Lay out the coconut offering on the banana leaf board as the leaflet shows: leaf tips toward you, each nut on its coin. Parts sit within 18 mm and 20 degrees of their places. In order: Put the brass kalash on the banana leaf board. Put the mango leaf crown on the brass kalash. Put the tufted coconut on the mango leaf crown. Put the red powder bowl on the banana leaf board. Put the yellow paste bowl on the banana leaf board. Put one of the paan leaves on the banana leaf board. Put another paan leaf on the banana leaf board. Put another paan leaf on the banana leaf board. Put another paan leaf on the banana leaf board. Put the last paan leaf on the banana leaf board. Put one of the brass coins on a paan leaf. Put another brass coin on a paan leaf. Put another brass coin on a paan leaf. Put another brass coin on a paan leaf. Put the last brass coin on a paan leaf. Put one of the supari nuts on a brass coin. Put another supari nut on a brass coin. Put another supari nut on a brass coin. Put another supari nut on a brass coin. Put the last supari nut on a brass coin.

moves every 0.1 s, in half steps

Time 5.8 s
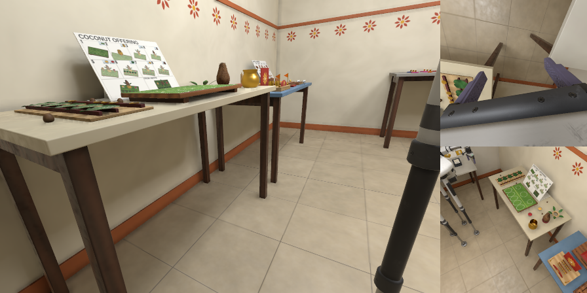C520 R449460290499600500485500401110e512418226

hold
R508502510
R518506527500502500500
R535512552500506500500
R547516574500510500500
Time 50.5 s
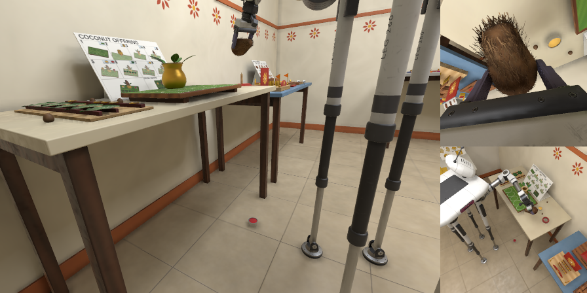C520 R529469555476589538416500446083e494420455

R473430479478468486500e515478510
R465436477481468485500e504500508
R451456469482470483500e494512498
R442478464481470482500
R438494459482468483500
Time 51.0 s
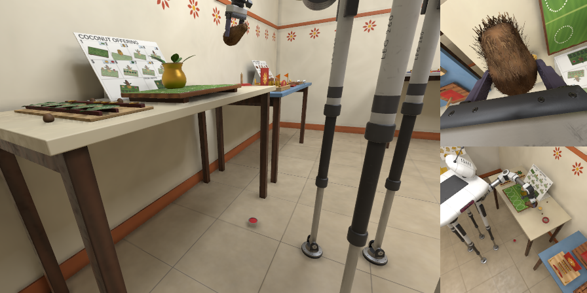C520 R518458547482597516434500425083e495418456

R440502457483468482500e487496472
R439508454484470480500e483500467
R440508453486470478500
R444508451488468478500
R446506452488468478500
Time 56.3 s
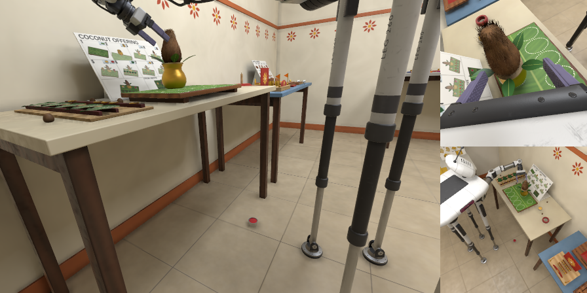C520 R443468477559562551566500424106e481447397

R549464408491514511500e524470413
R576482419491516513500e531482403
R593498432490518515500e537486405
R602510445490520515500e541490414
R608520461491522513500
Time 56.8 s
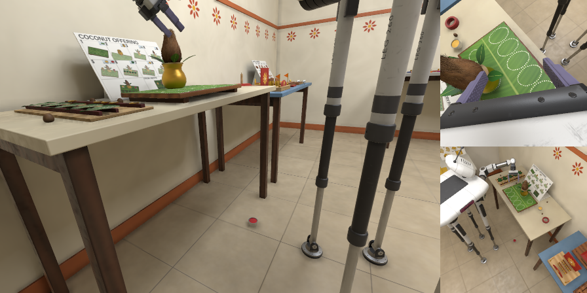C520 R462465460558572538555500417106e490441374

R609528477491526513500
R610538494493530514500
R608542505493532514474
R605546515496534514500e501502498
R603548523496534514500e493502510
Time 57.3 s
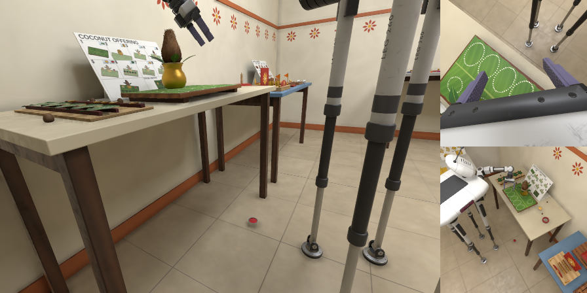C520 R492476459555582517529500404106e494442366

R598552529496534514500
R594554536498534513500
R590554541499536512500
R589554543499536512500
R587554546501536513500
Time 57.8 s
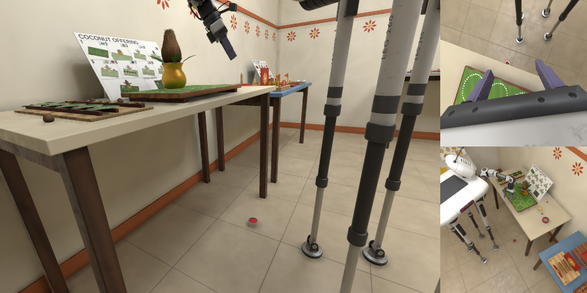C520 R516490468547588499498500400080e488445377

R585556549501534513500
R583556553502534511500
R581556554504534512500
R580556556505534511500
R579558555505534511500
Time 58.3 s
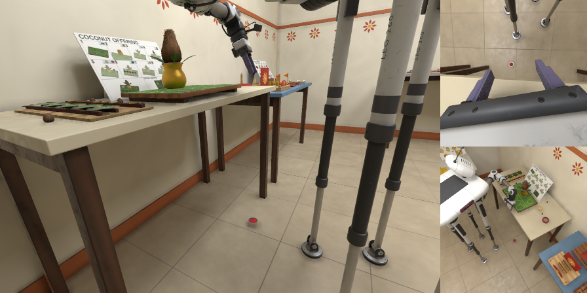C520 R535503480537592489470500404080e480448403

R579558555505532511500
R580558556505530511500
R579558558507528512500
R579560558508526510500
R579562555508522510500
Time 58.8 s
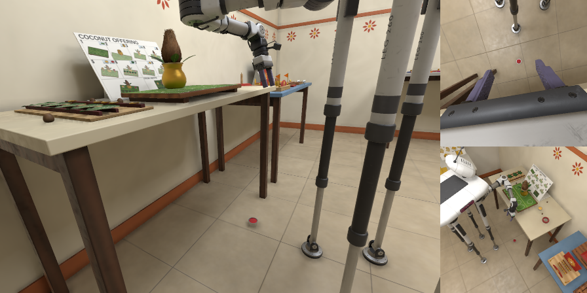C520 R557520496523596484444500417080e482453436

R579562555508520510500
R579562555508518510500
R580562553509516508500
R581564552509512508500
R580564553511510509500
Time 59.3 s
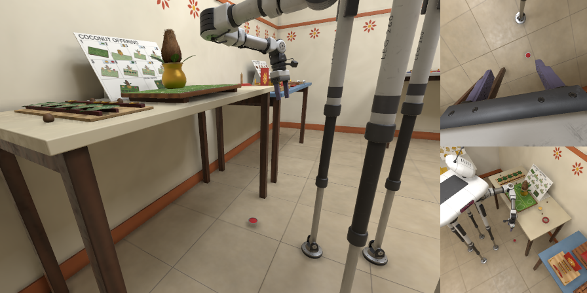C520 R578537510513598488433500426080e495460465

R578566552511508509500
R579566551511506509500
R579566551511504509500
R579566551511502509500
R578568549511498509500
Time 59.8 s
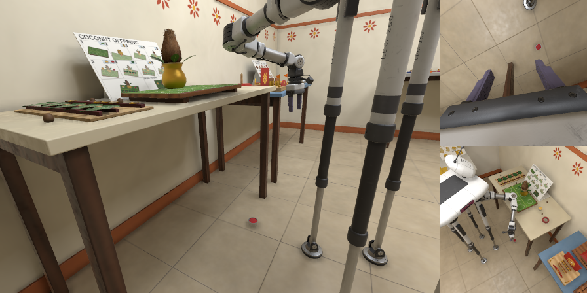C520 R598554523504600496429500429080e516468485

R579570548511496509500
R577570547511494509500
R578570545509492511500
R577572544509488511500
R577572544512486511500
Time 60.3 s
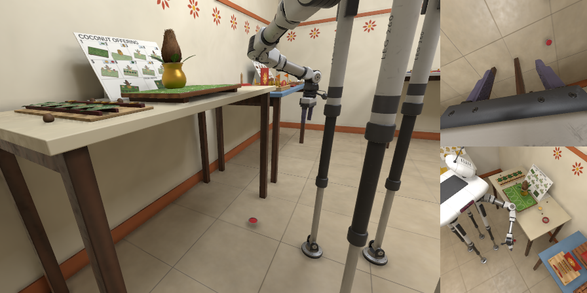C520 R618572535494600504434499425080e543478496

R573570542511484509500
R567564537509484511500
R552554530508486510500
R538540523506488506500
R520520513
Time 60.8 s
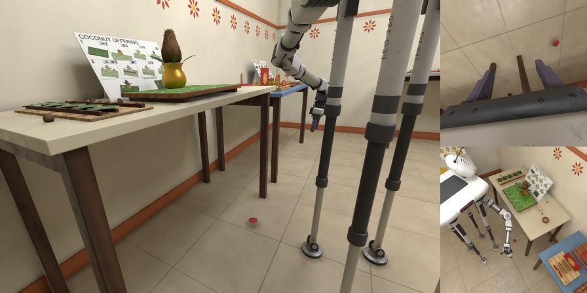C520 R633585543486599509443500418080e570486497

hold
R499500502
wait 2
R500500500
R500502500
R500506500e499510497
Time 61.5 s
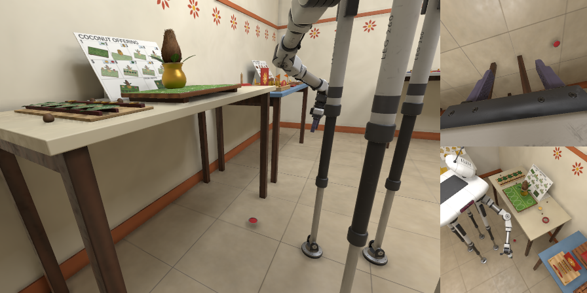C520 R633585543486599510444500417080e571486497

R500512500e499518497
R500520500e498524499
R500526500e500528500
R500532500e500534500
R500538500e502538501
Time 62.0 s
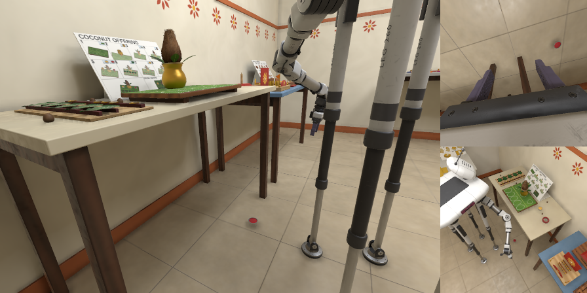C520 R633591543486599509444500417080e571493496

R500546500e503544499
R500552500e506546499
R500550500e504546498
R500542500e502542501
R499540502e500542500
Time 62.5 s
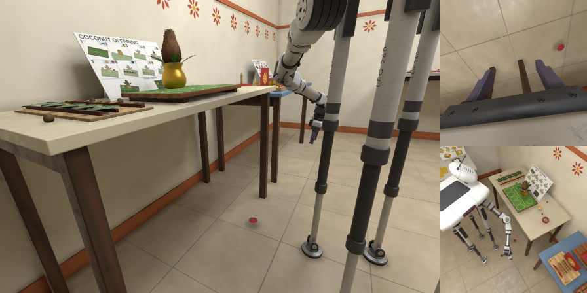C520 R633603543486599509443500417080e572504496

R499540502e500540500
R500542500e500540500
R500542500e502542501
R500540500e500542500
R500538500e500540500
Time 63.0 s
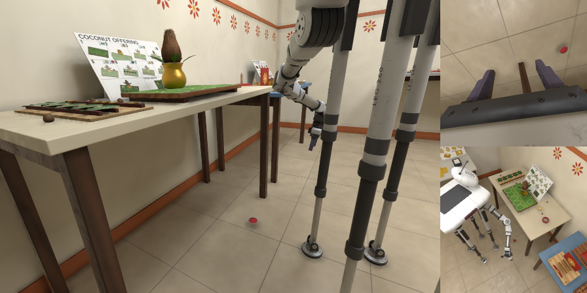C520 R633614543486599509444500417080e572515496

R500538500e500538500
R500540500e502538501
R500540500e500540500
R500540500e500542500
R500540500e500542500
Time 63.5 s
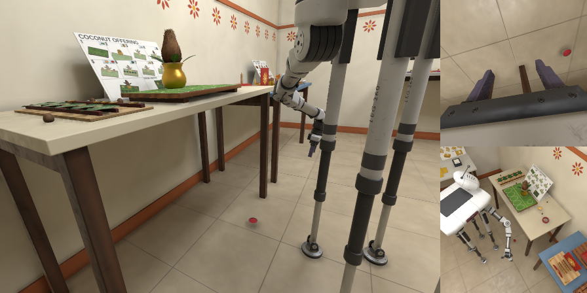C520 R633624543486599509444500417080e572525496

R500538500e499540502
R500542500e500542500
R500540500e499540502
R500544500e502542501
R500542500e500544500
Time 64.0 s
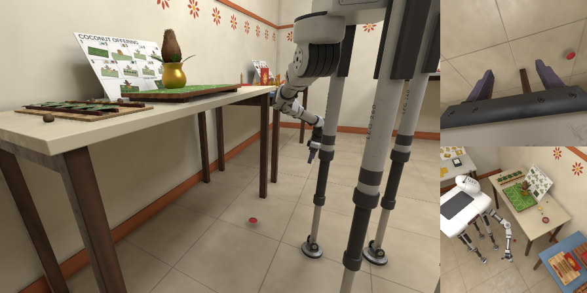C520 R633634543486599510444500417080e572535496

R500544500e501544498
R500538500e499540502
R500542500e500542500
R500542500e500542500
R500544500e503542499
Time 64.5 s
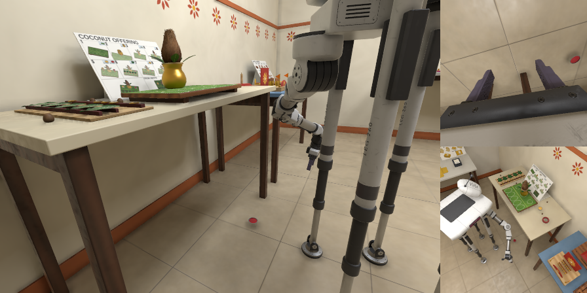C520 R633645543486599509444500417080e572546496

R500540500e502540501
R500540500e500540500
R500540500e500540500
R500540500e500540500
R500538500e499540502
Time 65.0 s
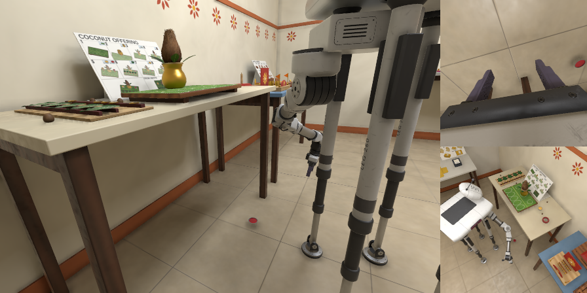C520 R633655543486599509444500417080e572556496

R500540500e499542502
R500542500e499544502
R500546500e500546500
R500546500e500546500
R500546500e500546500
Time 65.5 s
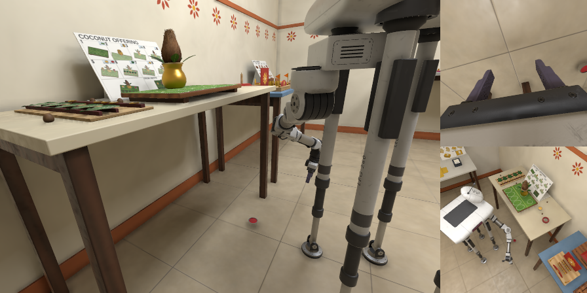C520 R633667543486599509444500417080e572568496

R500546500e500546500
R500544500e500544500
R500544500e500544500
R500544500e500544500
R500542500e500544500
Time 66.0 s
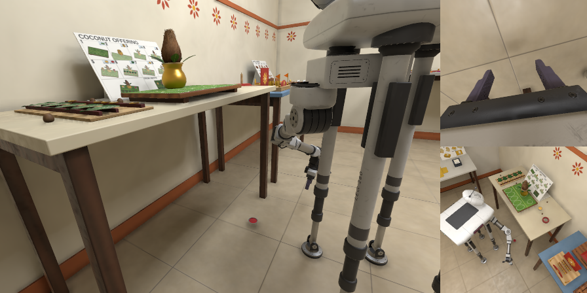C520 R633677543486599509444500417080e572579496

R500536500e497540501
R500528500e495534504
R500520500e496526502
R500514500e499516502
hold
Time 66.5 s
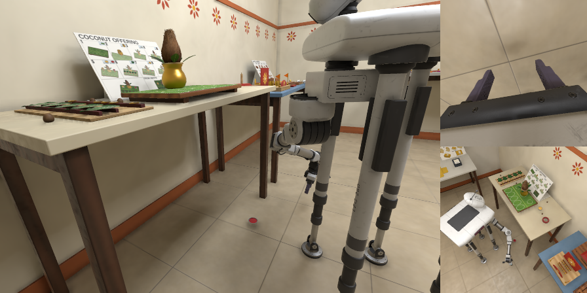C520 R633685543486599509444500417080e571587497

hold
hold
hold
R479502496
R453504491
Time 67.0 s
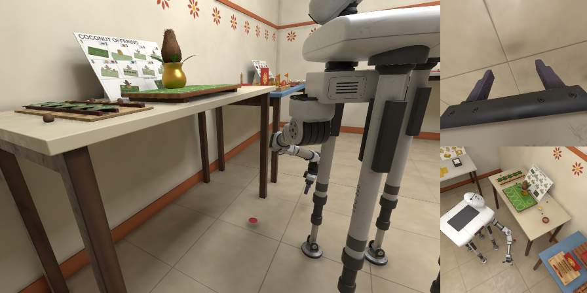C520 R630685543486599509444500417080e570587497

R423504485
R405506480500502500500
R393506477
R391506473
R390508470501500498500
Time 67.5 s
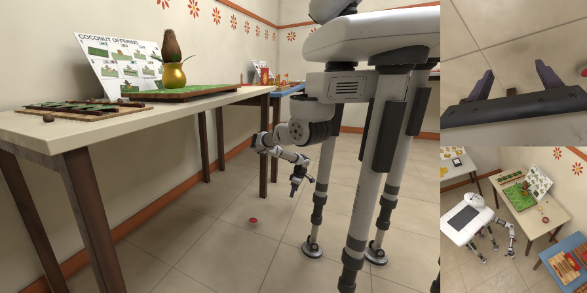C520 R605687537486599510443500418080e546585494

R391510468
R392512467
R394512465
R394514461
R396516454500498500500e420494447
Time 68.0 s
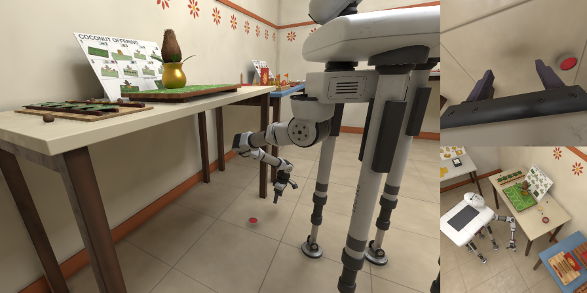C520 R577690527487599510443501418080e523582484

R399520449500496500500
R402524444499494502500
R405528444
R408532443500496500500
R414540449502496501500
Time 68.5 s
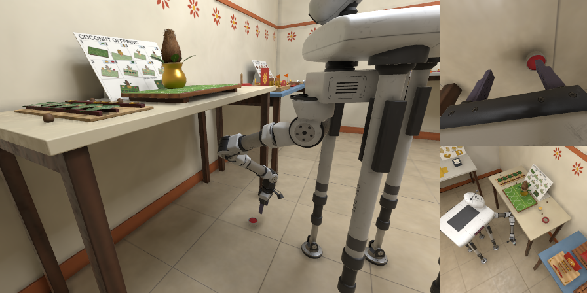C520 R552697512486599510446501416080e505580470

R423548456502496501500
R445550471
R467544485e496532471
R486526496e501528481
Re499514490
